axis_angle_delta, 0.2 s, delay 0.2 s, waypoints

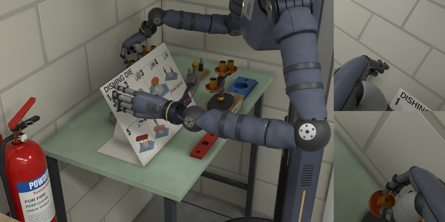R 488 -417 141, 0 1 -100, 98 -22 0, 20, tips 14 29 124, 24 64 125, 7 64 125, -9 40 60, -21 39 54. L 476 132 303, 36 -91 -18, -90 -29 -32, 96, tips 15 12 123, 21 -106 124, 4 -106 125, -13 -107 122, -28 -104 102. Base. Camera 451 1397 989, -5 -86 -51, -100 6 -2

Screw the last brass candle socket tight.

right position: 0.1 0.1 0.0; rotation: -0.02 0.00 -1.00 24.8; gripper: 0.6; thumb: 0.2 0.6 -0.2; index: -0.1 -0.5 -0.1; middle: 0.0 -0.4 -0.2; ring: -0.1 0.0 -0.1; little: 0.1 0.0 -0.1
left position: 0.0 0.1 0.0
base: 0.0 0.0 0.0
